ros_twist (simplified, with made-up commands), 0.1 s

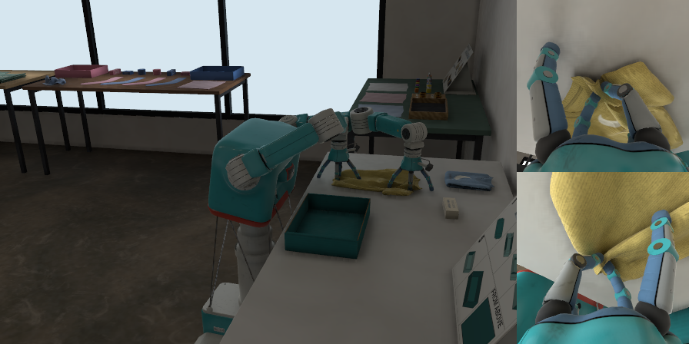R 324 113 16, 0 -1 -100, 2 -100 1, 1, tips 0 -7 123, 81 0 119, 0 7 122, -79 0 121. L 601 82 16, 0 1 -100, 3 -100 -1, 1, tips 0 5 123, 75 0 122, 0 -9 123, -75 0 122. Base. Camera 699 -1791 781, -33 88 -35, 94 34 -4

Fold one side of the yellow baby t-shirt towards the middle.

right_twist: {linear: {x: 0.000, y: 0.009, z: -0.001}, angular: {x: 0.00, y: 0.00, z: 0.00}}
right_gripper: {position: 0.034}
right_thumb: {thumb_x: 0.000, thumb_y: -0.059, thumb_z: 0.009}
right_index: {index_x: 0.018, index_y: 0.000, index_z: -0.021}
right_middle: {middle_x: 0.000, middle_y: 0.074, middle_z: 0.015}
right_ring: {ring_x: -0.027, ring_y: 0.000, ring_z: -0.021}
left_twist: {linear: {x: 0.000, y: 0.000, z: 0.000}, angular: {x: 0.00, y: 0.00, z: 0.00}}
left_gripper: {position: 0.001}
left_thumb: {thumb_x: 0.000, thumb_y: 0.000, thumb_z: 0.000}
left_index: {index_x: 0.000, index_y: 0.000, index_z: 0.000}
left_middle: {middle_x: 0.000, middle_y: 0.000, middle_z: 0.000}
left_ring: {ring_x: 0.000, ring_y: 0.000, ring_z: 0.000}
cmd_vel: {linear: {x: 0.000, y: 0.000}, angular: {z: 0.00}}
